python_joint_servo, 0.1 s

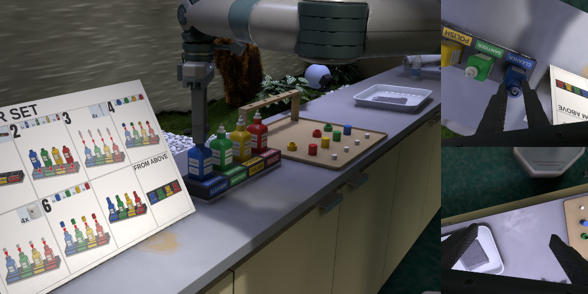R joints 115 52 -90 119 -67 99 -103, 481 -260 309, 0 0 -100, 14 99 0, 128. L joints 120 87 -119 93 -88 91 -130, 463 663 140, 0 0 -100, -69 72 0, 26. Torso joints 617. Base. Camera -354 1265 458, 74 -60 -32, -63 -78 1
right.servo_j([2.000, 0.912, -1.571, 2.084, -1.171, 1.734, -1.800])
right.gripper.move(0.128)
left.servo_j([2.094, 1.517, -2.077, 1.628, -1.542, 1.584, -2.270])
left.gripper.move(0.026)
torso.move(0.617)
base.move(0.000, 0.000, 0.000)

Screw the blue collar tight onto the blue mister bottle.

right.servo_j([2.000, 0.911, -1.571, 2.083, -1.171, 1.734, -1.801])
left.servo_j([2.062, 1.521, -2.047, 1.629, -1.542, 1.575, -2.818])
left.gripper.move(0.000)
